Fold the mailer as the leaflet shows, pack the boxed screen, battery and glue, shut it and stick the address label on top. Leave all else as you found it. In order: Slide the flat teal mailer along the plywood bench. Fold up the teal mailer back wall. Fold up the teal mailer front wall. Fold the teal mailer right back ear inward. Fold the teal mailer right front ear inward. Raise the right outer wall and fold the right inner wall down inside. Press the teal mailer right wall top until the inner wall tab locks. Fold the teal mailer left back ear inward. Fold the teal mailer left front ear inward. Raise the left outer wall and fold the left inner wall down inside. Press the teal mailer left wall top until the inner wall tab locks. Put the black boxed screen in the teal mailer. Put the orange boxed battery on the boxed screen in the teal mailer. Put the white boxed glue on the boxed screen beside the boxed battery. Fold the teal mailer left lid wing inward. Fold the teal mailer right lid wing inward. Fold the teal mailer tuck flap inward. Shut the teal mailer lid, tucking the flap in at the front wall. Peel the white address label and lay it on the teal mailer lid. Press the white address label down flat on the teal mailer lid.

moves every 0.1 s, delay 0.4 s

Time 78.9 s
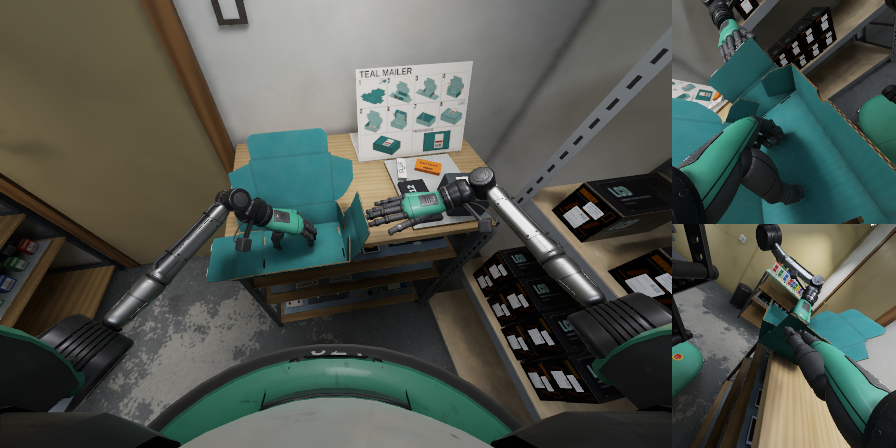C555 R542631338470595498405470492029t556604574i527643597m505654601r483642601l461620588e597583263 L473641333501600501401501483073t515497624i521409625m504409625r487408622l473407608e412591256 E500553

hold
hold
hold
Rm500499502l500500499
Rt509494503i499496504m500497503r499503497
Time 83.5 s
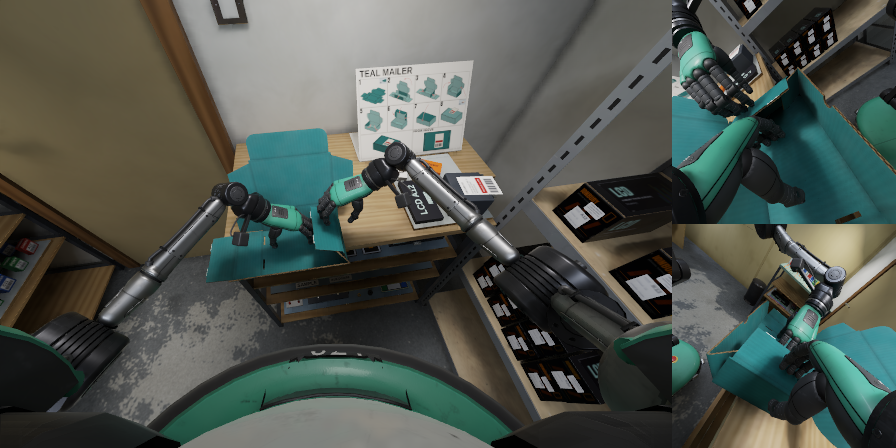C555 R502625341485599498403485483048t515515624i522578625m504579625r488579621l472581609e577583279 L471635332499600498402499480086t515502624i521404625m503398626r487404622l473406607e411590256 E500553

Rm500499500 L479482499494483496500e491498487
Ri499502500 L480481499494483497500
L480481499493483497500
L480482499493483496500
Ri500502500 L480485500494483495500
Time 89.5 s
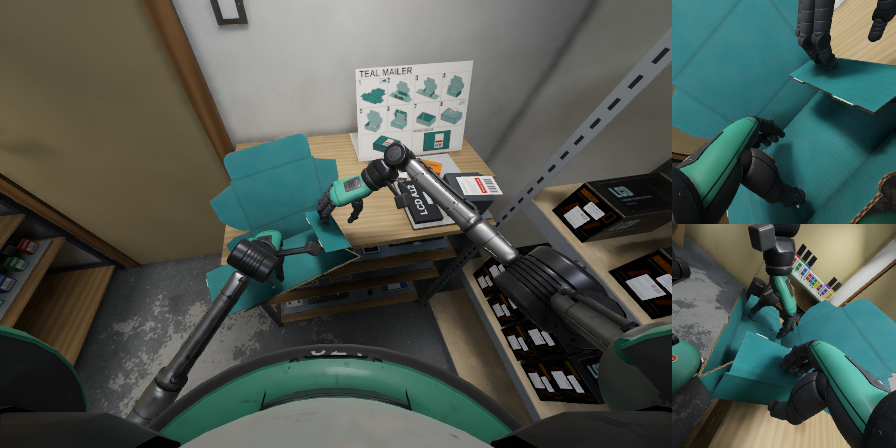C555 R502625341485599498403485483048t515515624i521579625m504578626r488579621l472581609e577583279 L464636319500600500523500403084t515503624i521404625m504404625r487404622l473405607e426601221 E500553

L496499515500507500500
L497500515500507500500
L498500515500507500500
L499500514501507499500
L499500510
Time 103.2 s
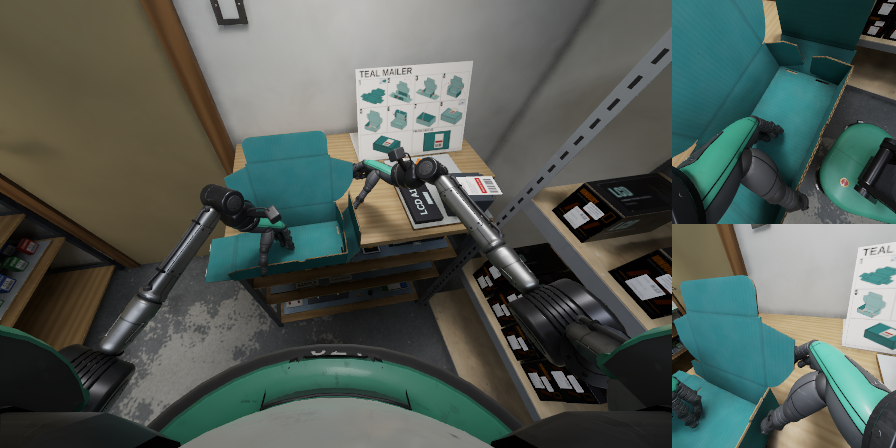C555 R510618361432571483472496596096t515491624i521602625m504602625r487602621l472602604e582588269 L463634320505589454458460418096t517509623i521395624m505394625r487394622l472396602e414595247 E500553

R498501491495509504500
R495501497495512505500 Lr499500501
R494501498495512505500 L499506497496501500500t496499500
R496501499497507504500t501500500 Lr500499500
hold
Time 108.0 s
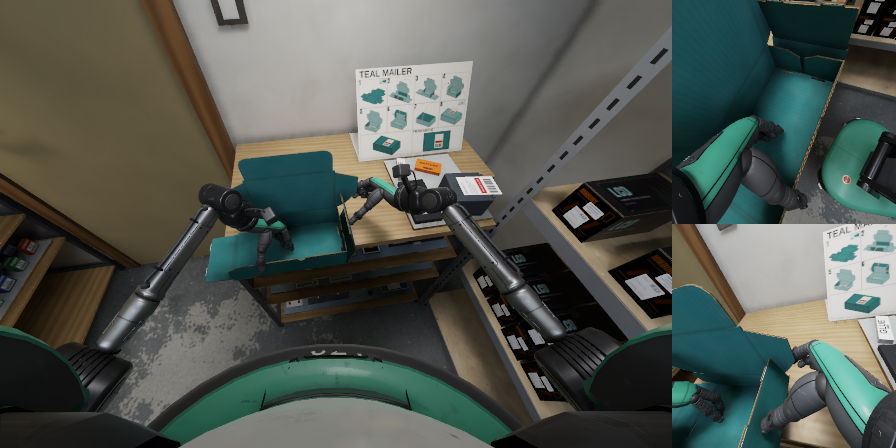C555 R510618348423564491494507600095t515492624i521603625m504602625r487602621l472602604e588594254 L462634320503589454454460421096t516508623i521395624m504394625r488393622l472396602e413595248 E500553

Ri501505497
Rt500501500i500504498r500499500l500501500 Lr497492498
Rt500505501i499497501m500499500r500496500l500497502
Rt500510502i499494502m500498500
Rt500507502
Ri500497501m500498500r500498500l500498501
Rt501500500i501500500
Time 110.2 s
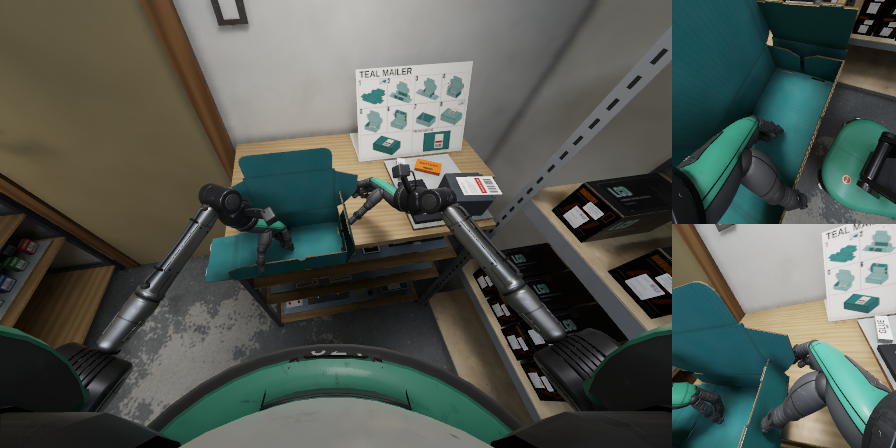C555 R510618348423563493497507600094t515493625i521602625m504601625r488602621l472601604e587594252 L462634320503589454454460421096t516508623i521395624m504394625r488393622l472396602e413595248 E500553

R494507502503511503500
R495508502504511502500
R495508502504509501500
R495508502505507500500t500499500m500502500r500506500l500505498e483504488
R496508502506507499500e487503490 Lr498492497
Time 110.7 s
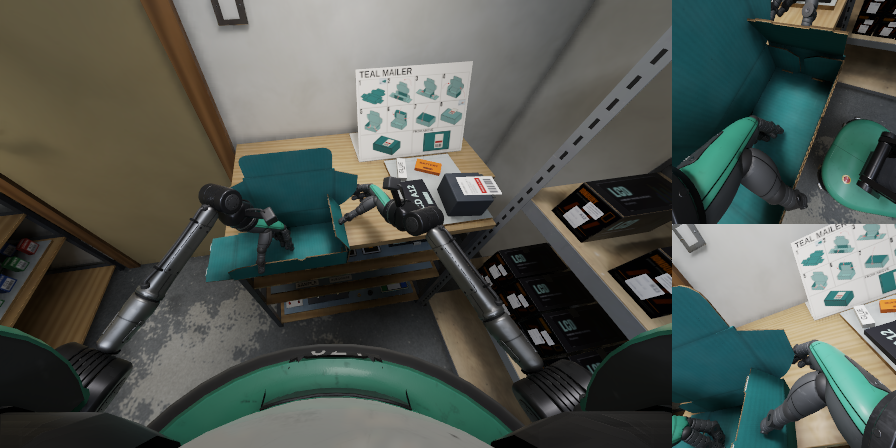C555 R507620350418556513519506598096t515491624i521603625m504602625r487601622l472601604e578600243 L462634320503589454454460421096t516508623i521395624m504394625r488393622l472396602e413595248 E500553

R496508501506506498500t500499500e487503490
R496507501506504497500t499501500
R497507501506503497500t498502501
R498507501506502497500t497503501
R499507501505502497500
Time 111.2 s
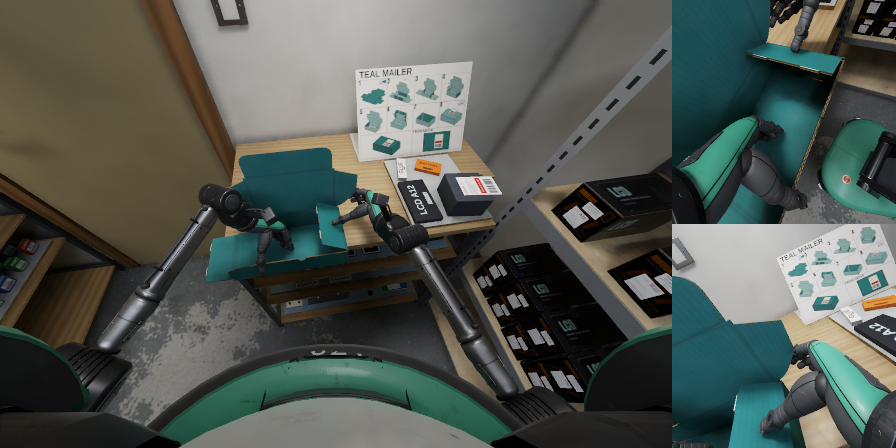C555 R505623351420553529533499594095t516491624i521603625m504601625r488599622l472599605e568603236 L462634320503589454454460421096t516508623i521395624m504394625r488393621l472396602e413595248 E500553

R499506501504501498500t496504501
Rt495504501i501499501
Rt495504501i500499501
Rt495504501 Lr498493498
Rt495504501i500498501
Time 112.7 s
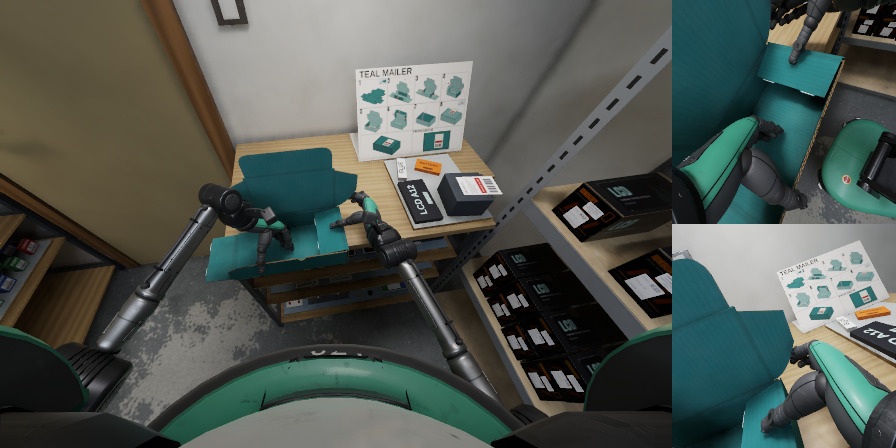C555 R504626351425552541539485591094t515493624i521602625m504602625r488602622l472602604e563604231 L462634320503589454454460421096t516508623i521395624m504394625r487393622l472396602e413595248 E500553

Lt500499501
Ri501502499 Lr498492497
Rt498501500
hold
Rt498500500i501502499
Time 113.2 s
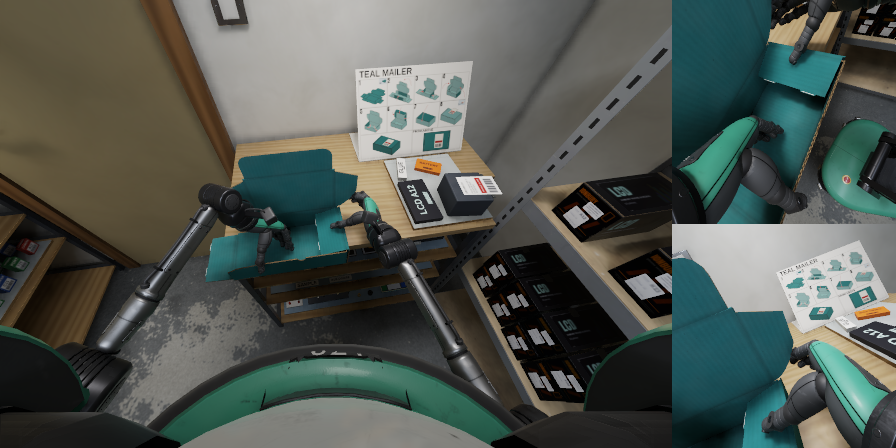C555 R504626351425552541539485591093t514493624i521600626m504602625r488602622l472602604e563604231 L462634320503589454454460421096t516508623i521395624m504394625r487393622l472396602e413595248 E500553

Ri501503498
Ri501503498
Ri501504498 Lt499499500
Ri502505497
Ri502506497
Ri502507497
Ri501507497
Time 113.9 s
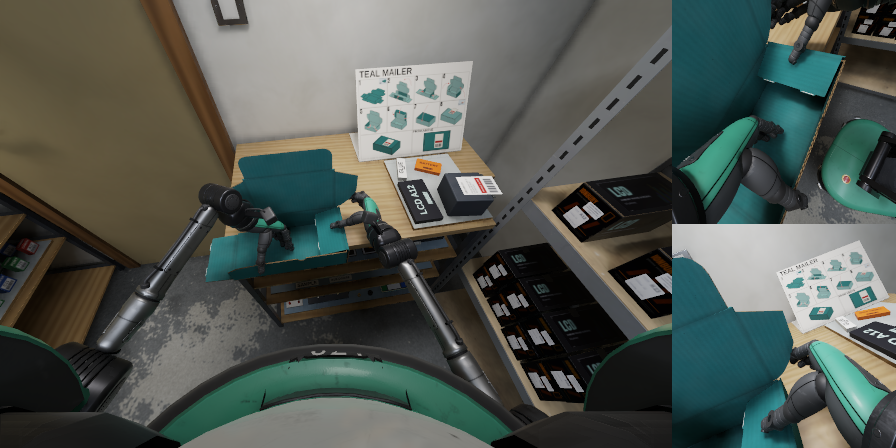C555 R504626351425552541539485591093t515492624i521600626m504602625r488602622l472602604e563604231 L462634320503589454454460421096t516508623i521395624m504394625r487393621l472396602e413595248 E500553

R499501501i501506497
Rt498500499i501506497
Ri500505497
Ri500505497
Ri500504497 Lr498493498
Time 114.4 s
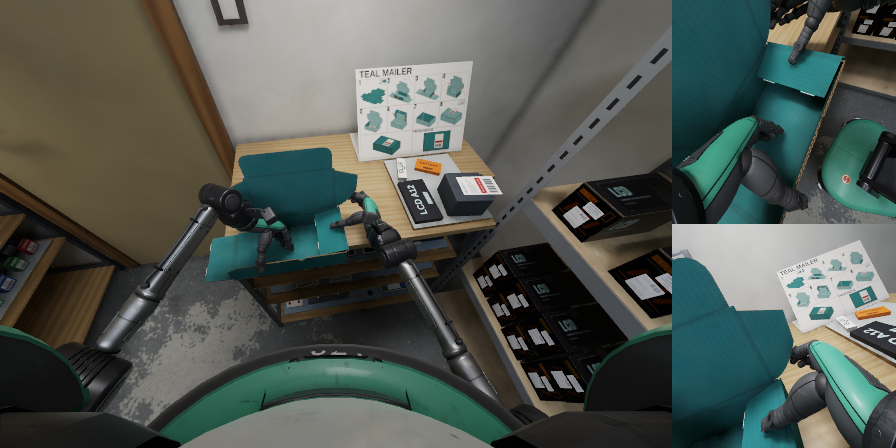C555 R504627351425552541539485591095t515493624i522605624m504602625r488602622l472602604e563604231 L462634320503589454454460421096t516508623i521395624m504394625r487393621l472396602e413595248 E500553

Rt498501500i501504497 Lt498498501
Rt498502500i501504497
Rt498504501 Lt498498500
Lt499499500
hold
Lt499499500
Rt497502500 Lt499499500
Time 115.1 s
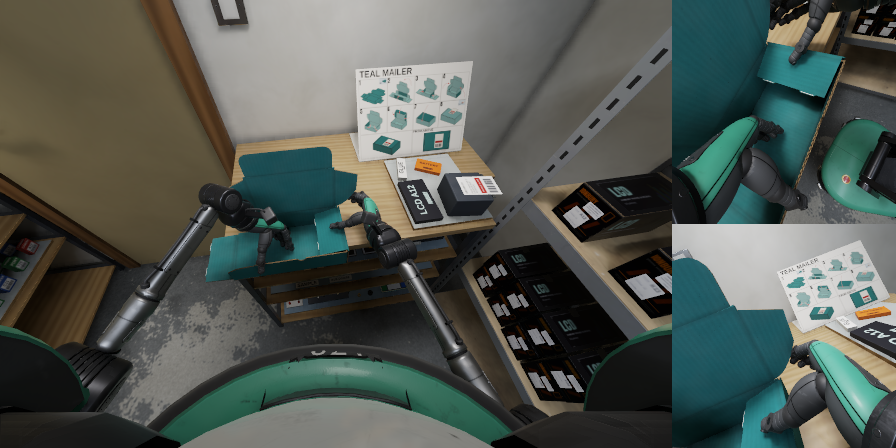C555 R504627351425552540539485591096t516493624i521607624m504602625r488602622l472602604e563604231 L462634320503589454454460421096t515509624i521395624m504394625r487393621l472396602e413595248 E500553

Ri500503498 Lr498493499
Ri500503498
Ri500503498
Ri501504498
Ri501504497
Ri501504497 Lr498493497
R500502501498502500500i501504497
R502504499494504500500i501503498
R502505498492505499500t499505501i500496501m500495500r500495500l500498501e488500494
R502505497492506498500t499503500i499495501e490500495
R502504495494505497500i499495501m500495500r500495500e492500493 Lr498493498
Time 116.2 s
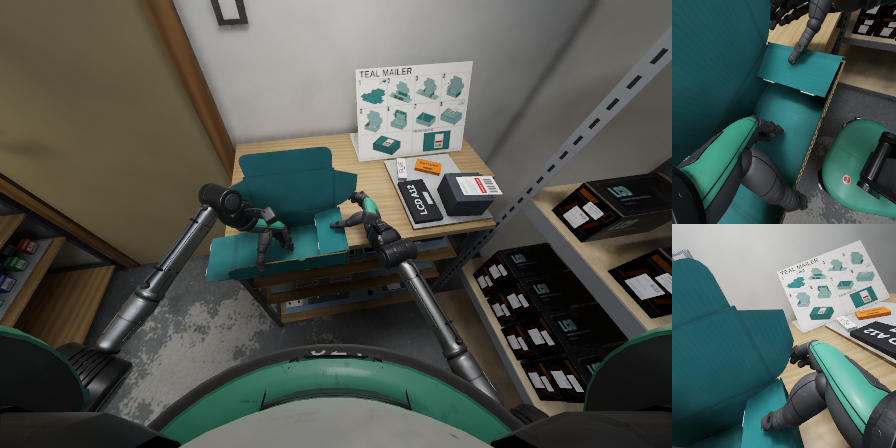C555 R504627351425552540539485591095t516494624i521607624m504602625r488602622l472602604e563604231 L462634320503589454454461421096t515509623i521395624m504394625r487393622l472396602e413595248 E500553

R501502492497503495500e493500491
R501500490498502493500i500501499e496499490
R500500489499502492500e497499490
R499499491500501492500t496504500i500498498m500494500r500494500l500495502e502499493 Lt499499500
R498499493502498491500t496505500i500497498m500488500r500489500l500494503e510500498
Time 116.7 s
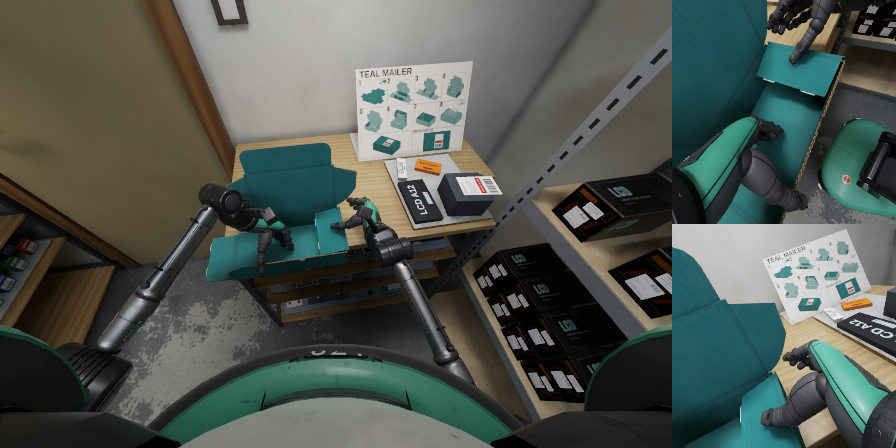C555 R505628348430559540547495588082t518499625i521597627m504597625r488597621l472600605e557604228 L463634320503589454454460421096t516509623i521395624m504394625r487393621l472396602e413595248 E500553

R497498496503496490500t496505500i501508498r500489500e516500503
R497498497504495488500t496505500m500495500r500495500l501493503e520500507
R497497498505494488500t495504500i500509499m500498500r500498500l501493502e522499509
R496497497505494488500t495504500l501496501e523499510
R496498497505494488500t495503500i500496501r500502500l500501500e519498510
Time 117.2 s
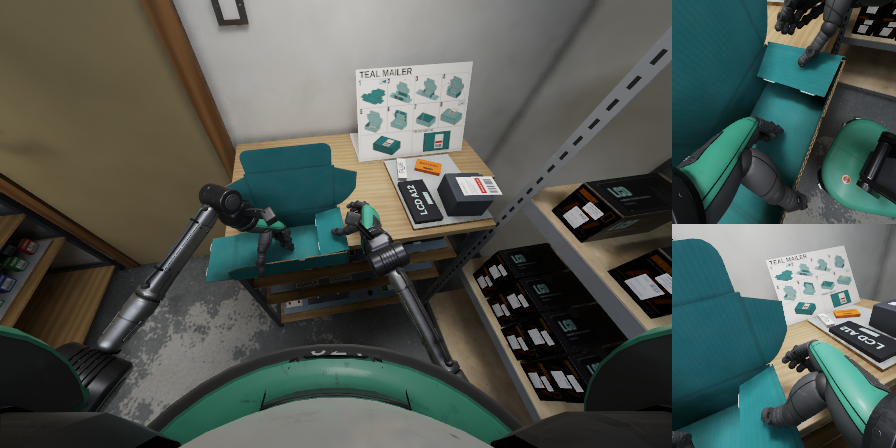C555 R505628344439567542548489587074t519502625i520593626m504591625r488591622l472596606e557604224 L463634320503589454454460421096t516508623i521395624m504394625r488393621l472396602e413595248 E500553

R496499497505494488500t496513499i500490502m500495499l500502500
R496499498504493488500t497522497i500484503m500492499r500501500l500499500
R496499499502491489500t498533493i499480501m500489498r500498500l500497501
R496500500500487490500t499530492i500481499m500488498r500495500l500494500
R496501501498484491500t500521493i500484497m500488498r500492500l499494499
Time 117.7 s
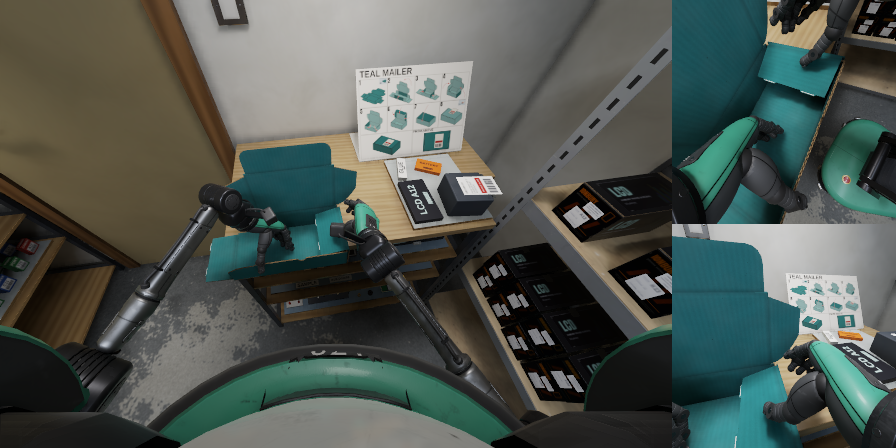C555 R504626341450575543536473590069t520509625i521603625m504585625r488586622l473589609e567604229 L463634320503589454454460421096t516508623i521395624m504394625r488393621l472396602e413595248 E500553

R496501501496483492500t500513495i500483495m500491499r500489500l500491499
R495500501495483492500t496469508i500499499m500505502r500492500l499496500
R495500500494483492500t496459510l500497500
R495502499494483492500t497464508
R495505498494483492500t497472503 Lr498493499
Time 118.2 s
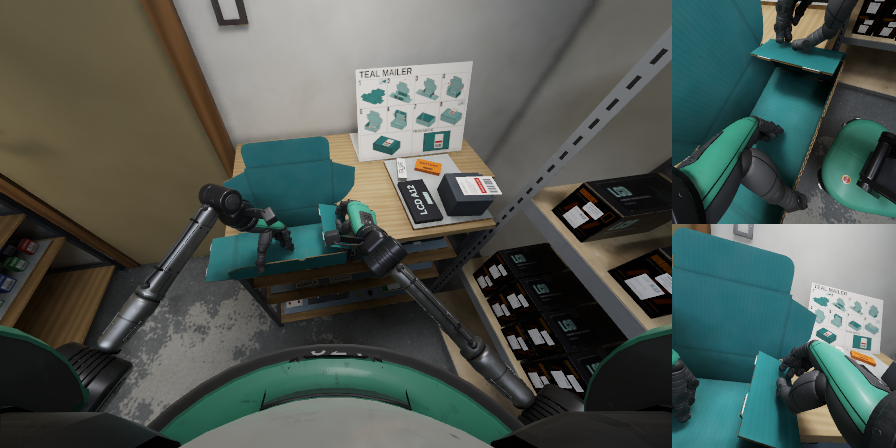C555 R502626340457584534509467594007t518548616i521573626m504568623r488581622l473581609e576602236 L462634320503589454454460421096t515508623i521395624m504394625r487393621l472396602e413595248 E500553

R495508497494483492500t497474501
R495509497493484491500t497474501i500499500m500499500r500499500l500499500
R495510497492485490500t498475501
R495510497491487488500t498475502 Lr498493497
R496511498490489487500
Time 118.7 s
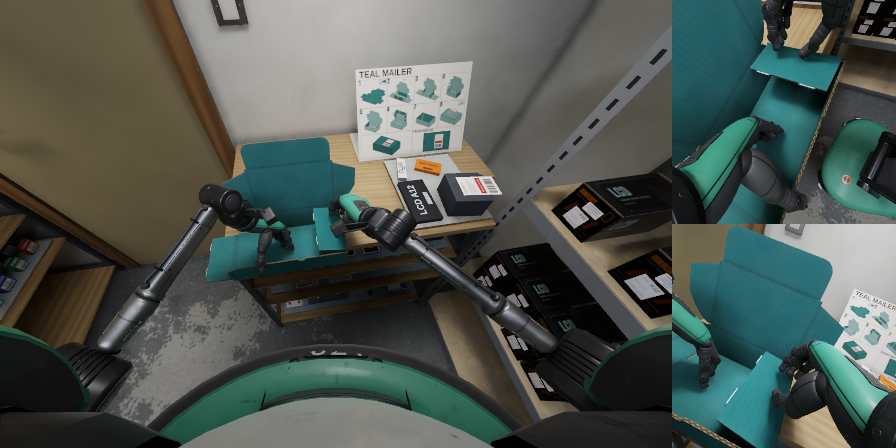C555 R500625339463592514475476594030t516529623i521574625m504574625r488575622l473577609e588594253 L462634320503589454454460421096t515508623i521395624m504394625r487393622l472396602e413595248 E500553

R496511498490491486500t499478501
R496511498490491485500t499481501
R497511498491489486500t501509500i500499500r500502500l500502500
R497511497493487489500t502530498i500493499m500497501
R498511497495484491500t503543492i500486497m500494500
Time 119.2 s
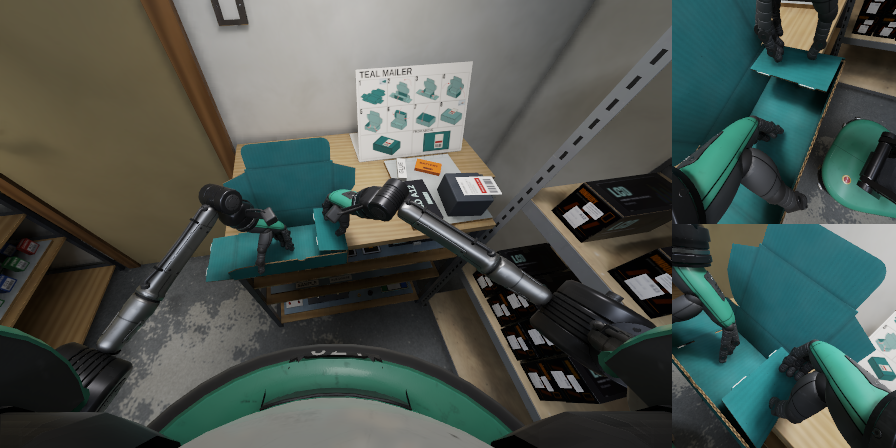C555 R498625338482598494450496587046t514512625i521573625m504574624r488574622l472576609e588586268 L463634320503589454454460421096t515508623i521395624m504394625r488393621l472396602e413595248 E500553

R499510497496482493500t504539489i500483496m501493499
R501509498497481494500t500491501i501507501m500505502
R500508498498481495500i501514503m500509504r500504501
R499506499498481495500m500512504r500505502
R498506500498481495500i501514503m500512505r500506502
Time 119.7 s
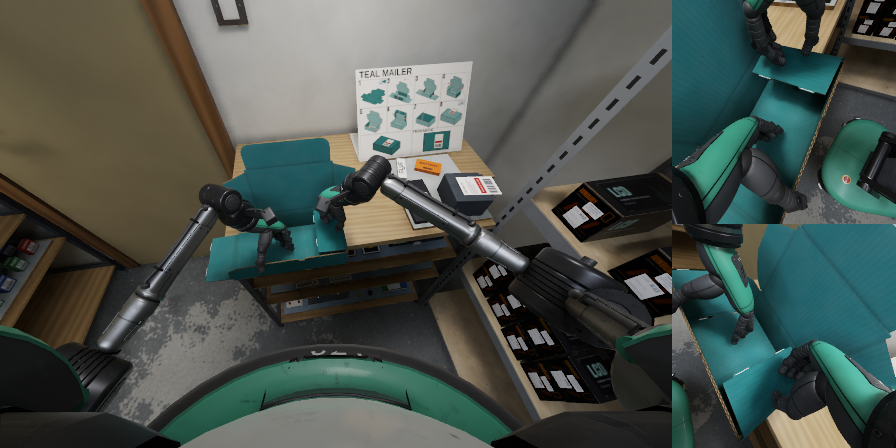C555 R498626338505599485433514573017t516535621i520565623m504569623r488573621l472578609e581581279 L462634320503589454454460421096t515508623i521395624m504394625r487393621l472396602e413595248 E500553

R498506501498481495500i501514502m500513504 Lt500499500
R497506502499481495500i501515502m500513504r500504501 Lr499494499
R498507503499481496500t500497500i501517501m500516503r500506500l500502500 Lr499494499
R499507503499481499500i501517501m500517502r500503500
R501505505500481503500i500510500m500515502r500500499l500502500 Lr499494498
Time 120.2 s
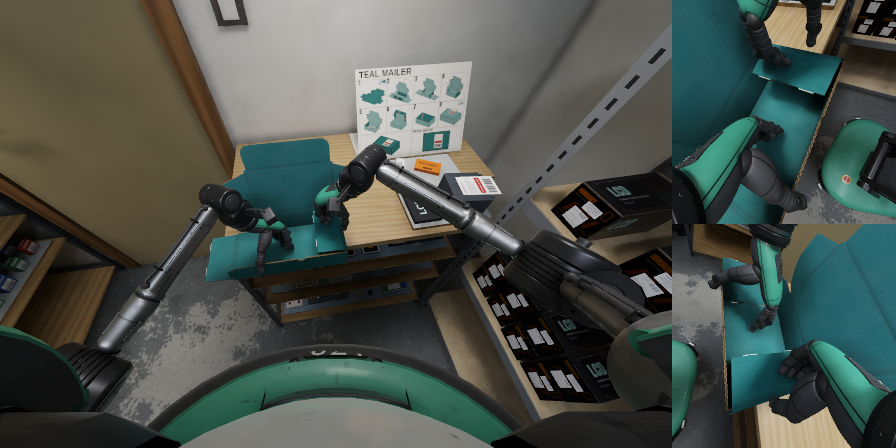C555 R499625338518598488415521549034t515520624i521568624m504570624r487575622l472578609e579577284 L462634320503589454454460421096t515508623i521395624m504394625r487393621l472396602e413595248 E500553

R502505505500481505500i499497500m500513502
R502505506500482505500i499492500
R501505506500482505500i500491500r500499500
R505506505500484507500m500507501
R514506504499487511500m500505501
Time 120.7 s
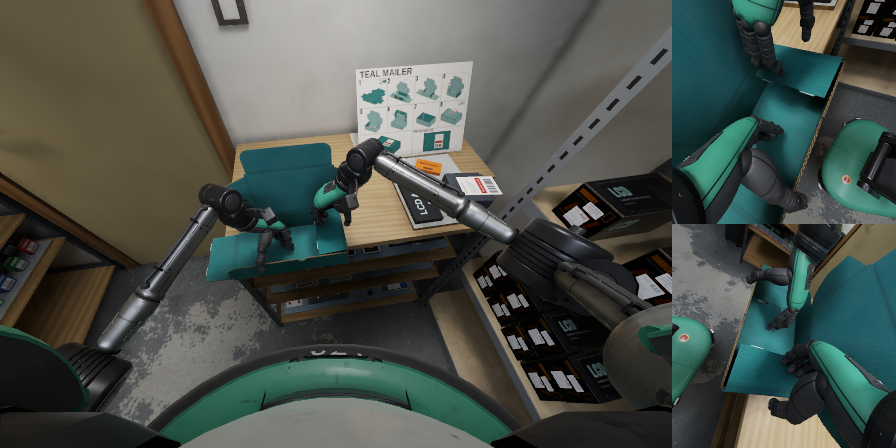C555 R500626340522597496404523514052t515516624i522588626m504580625r487580622l472580609e577575288 L463634320503589454454460421096t516508623i521395624m504394625r488393622l472396602e413595248 E500553

R521506502498491514500m500501501e517504490
R523506501498494513500m500496500
R517508500499497508500m500493500
R507511500500499501500m500491499 Lt499500500
R501512500500500496500m500490499 Lr498494499
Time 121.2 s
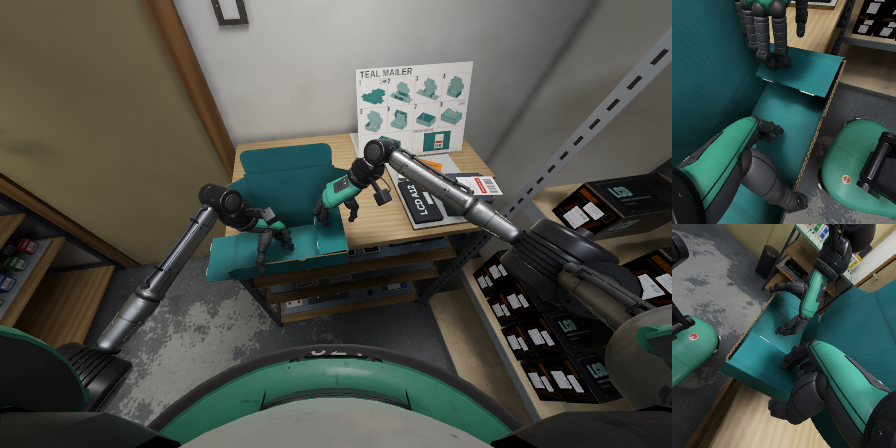C555 R503627342510600501401510488052t515516624i521578626m504588627r487578622l472580609e578575287 L463634320503589454454460421096t516508623i521395624m504394625r488393621l472396602e414595248 E500553

Ri500497500m500488499
Rm500489499
R503511501m501489498
Rm501488498
hold
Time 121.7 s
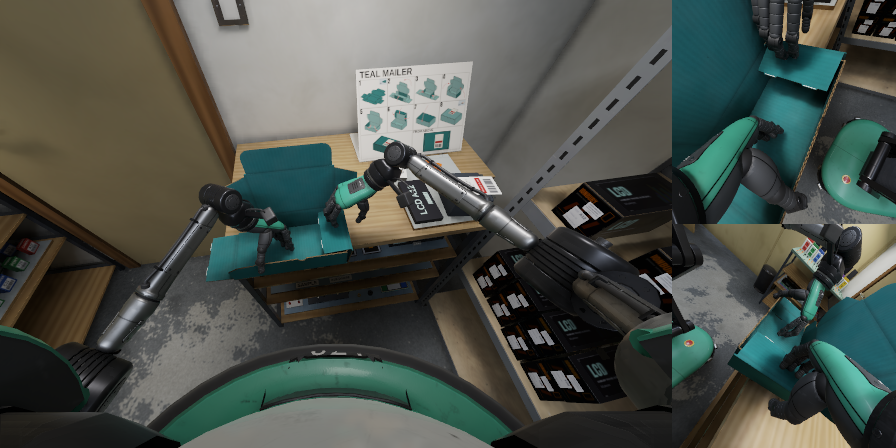C555 R508628342497600501402497482050t515516624i521578625m504584626r487578622l472580609e583576284 L463634320503589454454460421096t516508623i521395624m504394625r488392621l472396602e414595249 E500553

Rm500492499
hold
Lr497495498
hold
Rm500494500
Ri500498500
Lr498496499
hold
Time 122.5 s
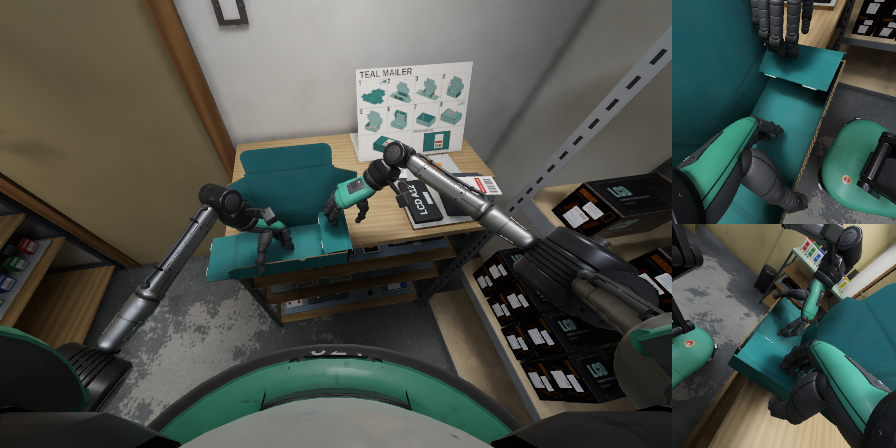C555 R508628342497600500402497481046t515516624i521578625m504577625r487578622l472580609e582576284 L463634320503589454453461421096t516509623i521395624m504394625r488393622l472396602e414595248 E500553

hold
R504511501m500495500
hold
Rm500496501
hold
hold
Lr498497500
Rm500496501
Rm500497501
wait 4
Rm500498501
hold
Rm500498502
hold
hold
Rm500499502
hold
hold
hold
Lr498497499
R501510501 Lt499499500
R497507502m500499502
R492504503i500499500
R489502504499500499500i500501500m500501502
R489501505499500500500m500504501 Lr498497499
R490503504499501502500m500505501
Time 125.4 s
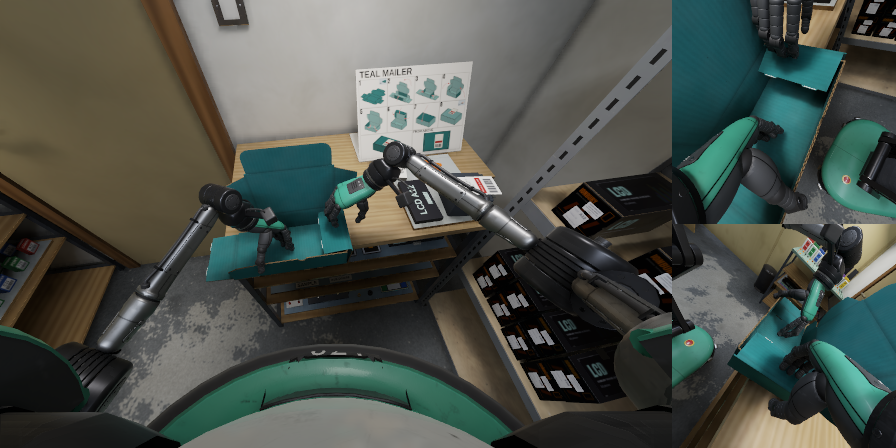C555 R508627342497600501402498481045t515516624i521577625m504576625r487578622l472580609e582576284 L463634320503589454453461421096t516509623i521395624m504394625r487393621l472396602e413595248 E500553

R491505503499501503500t500501500m499503500r500499500l500499500
R494507501500500500500
R496508501501500498500i500499500 Lr498496500
R497509501501500497500 Lm500500501
R497508500500500497500
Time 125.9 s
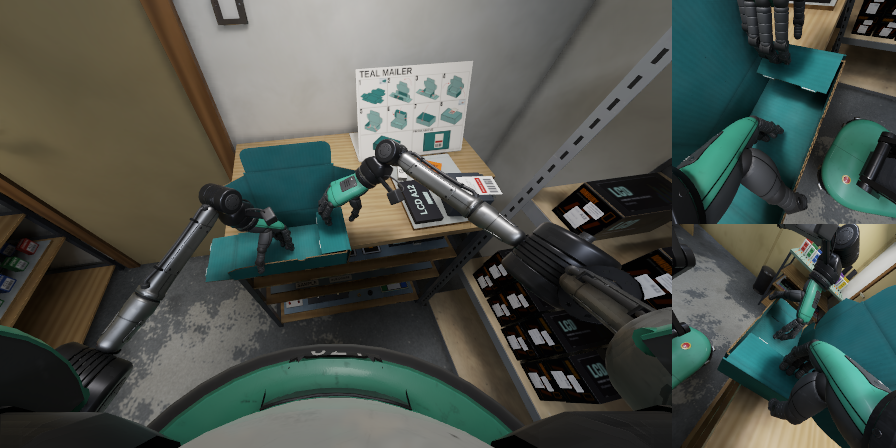C555 R503628343496600499402496482046t515516624i521577625m505577626r487578622l472580609e578576286 L463634320503589454453460421096t515509622i521395624m504394625r487394621l472396602e413595248 E500553

R498505500m500500499
R500503501500500499500
hold
hold
Rm500499500 Lt500499501m501500500
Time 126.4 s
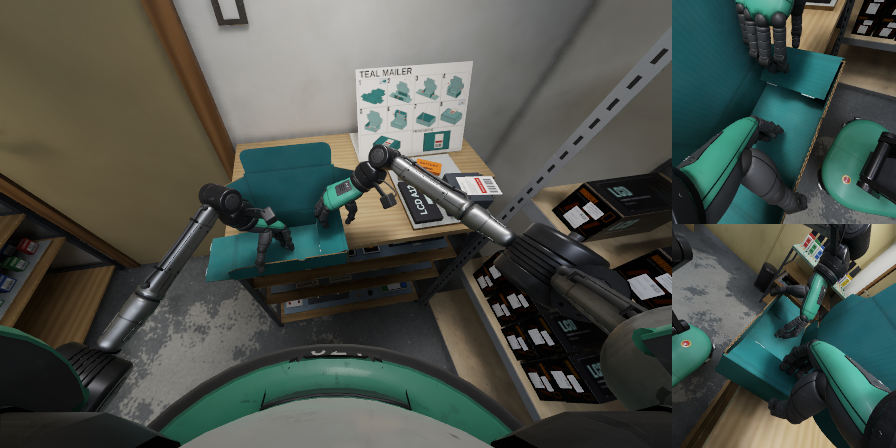C555 R501631343499600500402499481045t515517624i521576625m504578626r487578622l472579609e576576286 L463634320503589454453460421096t515509622i521395624m504393625r487394622l472396602e413595248 E500553

R500501501m501498500 Lr498495499
hold
Lt500499500
hold
Lm499500500r498495498
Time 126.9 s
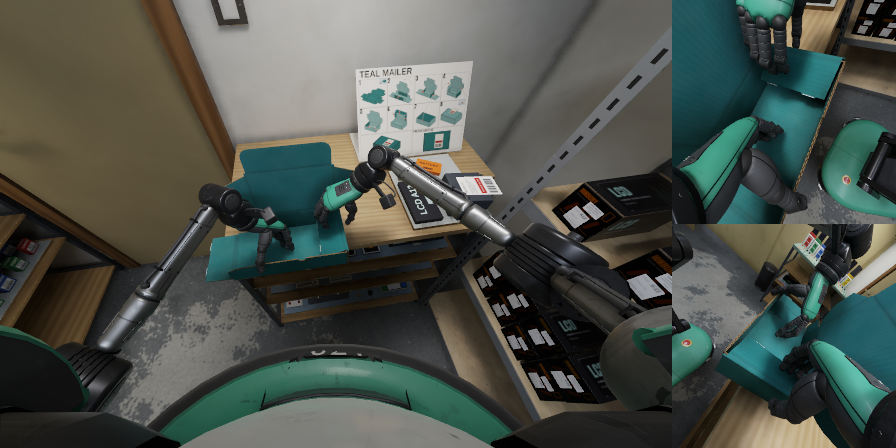C555 R501631343499600500402499481045t515517624i521576625m504578625r487578622l472579609e576576286 L463634320503589454453461421096t515509623i521395624m504393626r487394622l472396602e413595248 E500553

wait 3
Rm500499501
hold
Lr498494499
Rm499499500
hold
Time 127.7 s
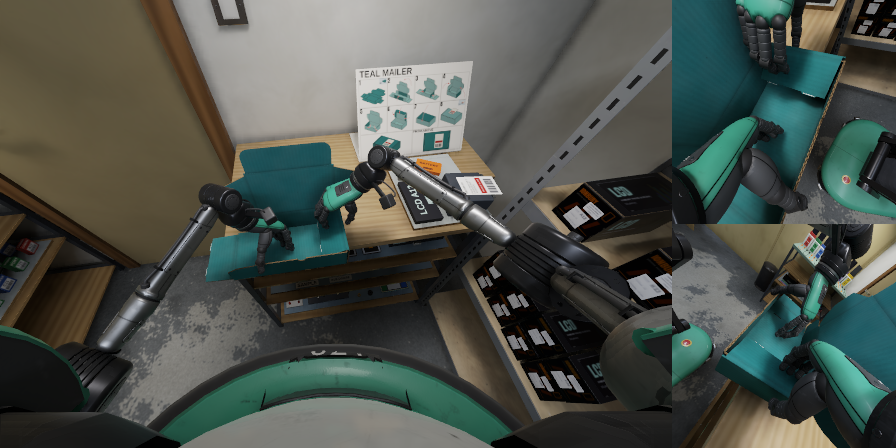C555 R501631343499600500402499481044t515517624i521576625m504577625r487578622l472579609e576576286 L463634320503589454453460421096t516509623i521395624m504394625r487394621l472396602e413595248 E500553

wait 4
Rm501500500
hold
Lm500500499
hold
Rm500500499
hold
Lm500500501
hold
Lr498493498
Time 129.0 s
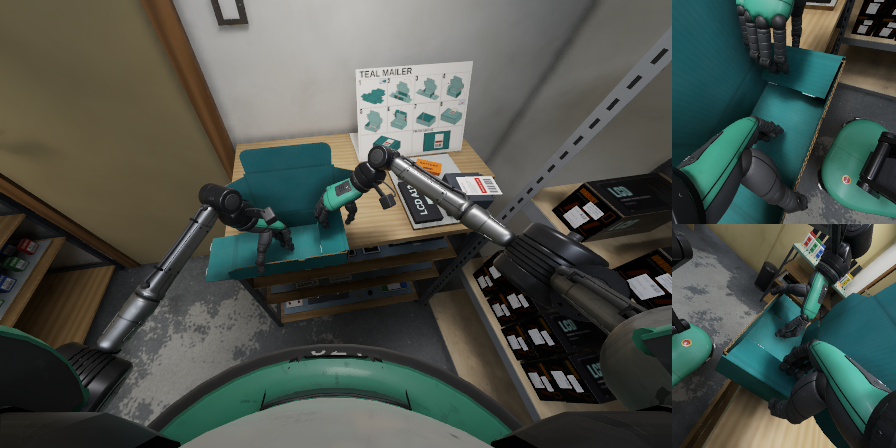C555 R501631343499600500402499481044t515517624i521576625m504577626r487578622l472579609e576576286 L463634320503589454453460421096t516509623i521395624m504394625r488394622l472396602e413595248 E500553

Rm500499501
hold
hold
hold
hold
hold
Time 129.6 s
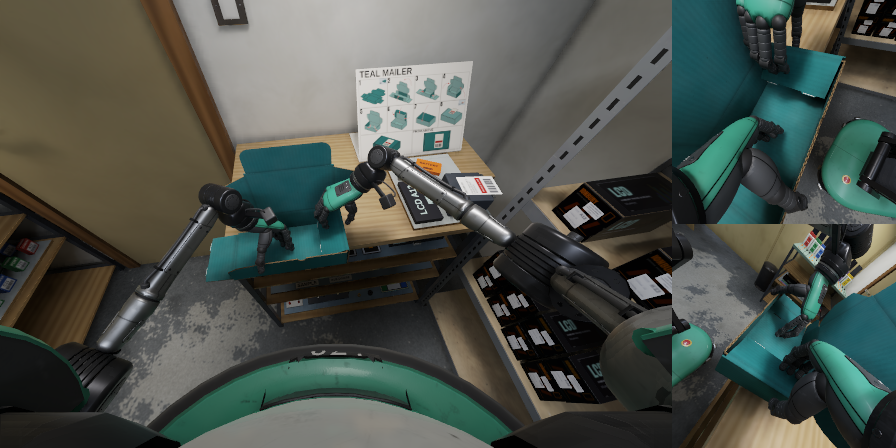C555 R501631343499600500402499481044t515517624i521576625m504577625r487578622l472579609e576576286 L463634320503589454453460421096t516509623i521395624m504393625r488393622l472396602e413595248 E500553

R501504501500500499500r500499500
R501507501500499499500
R501508501 Lm500501500
R501508501500499499500t500502500i500497500r500497500l500498500
R502508501500499498500t500504500i500495500r500495500l500496500
R502508501t500504500i500498500r500495500l500496500
R502507501500499499500t500504500i500501500r500495500l500495500 Lr498493497
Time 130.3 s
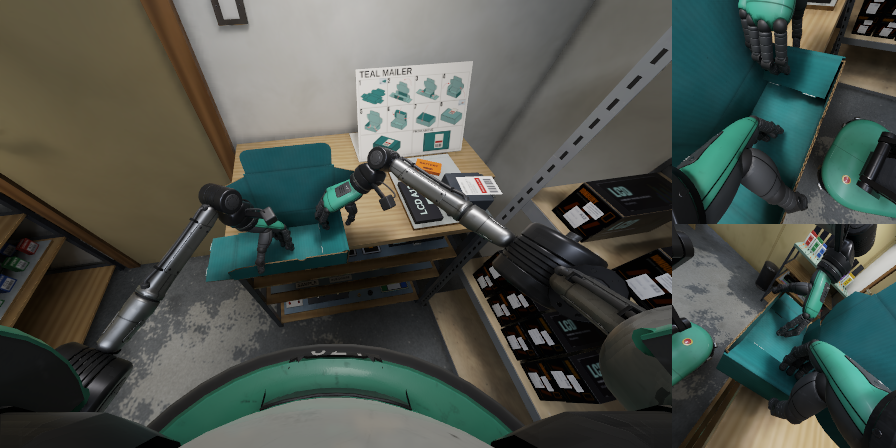C555 R501632343500600501402500481044t515517624i521576625m504576625r488577622l472579609e575577286 L463634320503589454453460421096t516509623i521395624m504393625r488393622l472396602e413595248 E500553

R503507501500499499500t500506500r500494500l500493500
R503506501500499499500t500510500r500490500l500489500
R503506501500499499500t500510500r500501500l500495500 Lm500499500r498493498
R503505501500498498500t500501500i500497500m500498500r500500499l501502500
R503504502t500503498i500493499m500495499r500499499l501503500 Lr498493499
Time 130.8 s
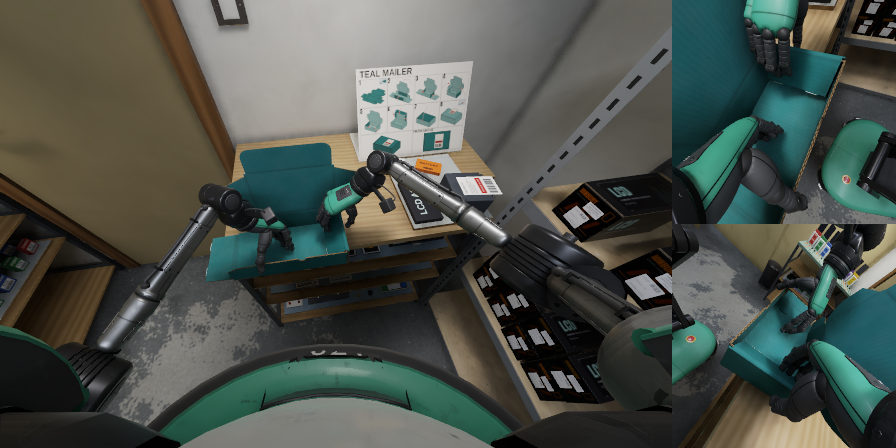C555 R502635343501600501402501479039t515521624i521575625m504576625r488571622l472574609e575577286 L463634320503589454453460421096t516509623i521395624m504394625r488393621l472396602e413595248 E500553

R502504502500499499500m500495499r500499500
R502504501500499499500t500503499
R503503501500499498500r500499500
R503502502 Lt500499500
R503502502499499499500t500501500 Lr497493498
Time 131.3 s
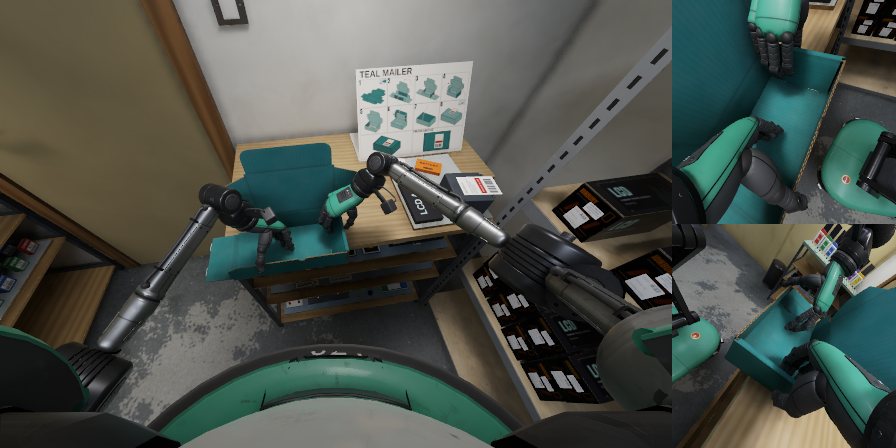C555 R504637343503600501403503477030t515529624i521575625m504575625r487570621l473570609e574577286 L463634320503589454453460421096t516509623i521395624m504394625r488393621l472396602e413595248 E500553

Rt500502500i500496500m500498500
R503501502t500503500i500495500
Rt500504499i500494499m500497500l500499500
R504502502t500505499i500492499m500496500l500498500 Lr497494498
R504502502t500505498i500491498m500495499
